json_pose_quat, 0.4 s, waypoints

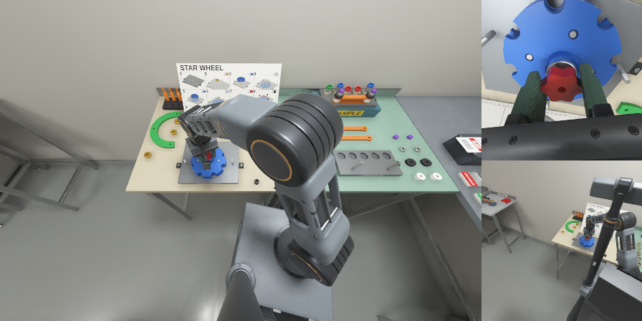R 309 382 92, 0 0 -100, -63 78 0, 41. Base. Head 12 60. Camera 5 180 638, 49 10 -87, 21 -98 0
{"arm": {"position": [0.309, 0.382, 0.092], "rotation": [0.001, -0.332, 0.943, -0.002], "gripper": 0.041}, "base": [0.000, 0.000, 0.000], "head": [0.210, 1.049]}

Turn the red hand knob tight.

{"arm": {"rotation": [0.000, 0.043, 0.999, -0.002], "gripper": 0.031}}
